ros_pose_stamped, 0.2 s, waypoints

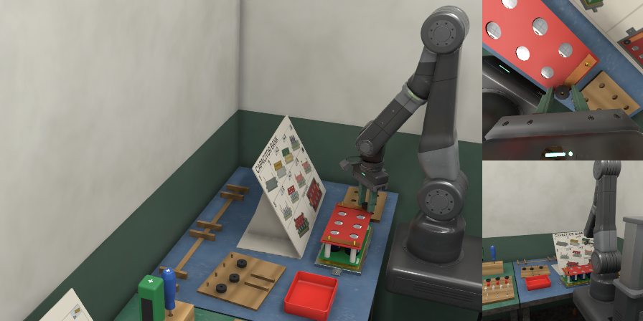R 264 -87 878, 0 1 -100, 71 -70 0, 35. Base. Camera 108 1512 1766, 29 -85 -43, -94 -33 2
pose: {position: {x: 0.2641, y: -0.0870, z: 0.8781}, orientation: {x: -0.923, y: -0.386, z: -0.002, w: 0.003}}
gripper: {position: 0.0346}
base: {forward: 0.0000, left: 0.0000, turn_left: 0.000}

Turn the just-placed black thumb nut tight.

pose: {position: {x: 0.2643, y: -0.0870, z: 0.8789}, orientation: {x: -0.810, y: -0.587, z: 0.001, w: -0.001}}
base: {forward: 0.0001, left: 0.0000, turn_left: 0.000}
